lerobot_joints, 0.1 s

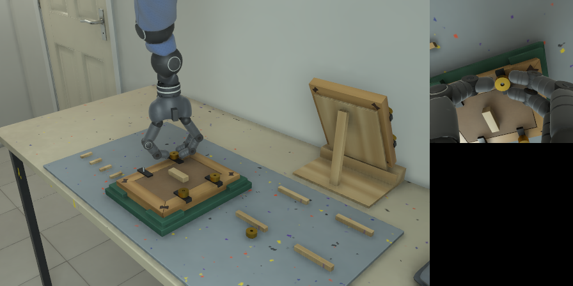R joints 113 13 -141 100 -42 15 -165, 777 -77 62, 1 0 -100, 93 -37 1, 21, tips 0 -23 158, 15 21 160, -15 21 160. Torso joints 720. Base. Camera 154 -921 614, 61 66 -44, 73 -68 -1
{"j1.pos": 113.3, "j2.pos": 12.9, "j3.pos": -141.4, "j4.pos": 99.6, "j5.pos": -42.0, "j6.pos": 14.9, "j7.pos": -165.4, "grip.pos": 14, "thumb_x.pos": 0.0, "thumb_y.pos": -22.8, "thumb_z.pos": 158.4, "index_x.pos": 15.2, "index_y.pos": 20.9, "index_z.pos": 159.5, "middle_x.pos": -15.2, "middle_y.pos": 21.2, "middle_z.pos": 160.1, "t1.pos": 719.6, "forward.pos": 0.0, "left.pos": 0.0, "turn_left.pos": 0.0}

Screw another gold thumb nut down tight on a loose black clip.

{"j1.pos": 112.9, "j2.pos": 13.3, "j3.pos": -140.8, "j4.pos": 99.6, "j5.pos": -42.7, "j6.pos": 14.7, "j7.pos": -164.8, "grip.pos": 10, "thumb_x.pos": 0.0, "thumb_y.pos": -17.8, "thumb_z.pos": 158.4, "index_x.pos": 15.2, "index_y.pos": 16.9, "index_z.pos": 159.5, "middle_x.pos": -15.2, "middle_y.pos": 16.2, "middle_z.pos": 160.1, "t1.pos": 719.7, "forward.pos": 0.0, "left.pos": 0.0, "turn_left.pos": 0.0}
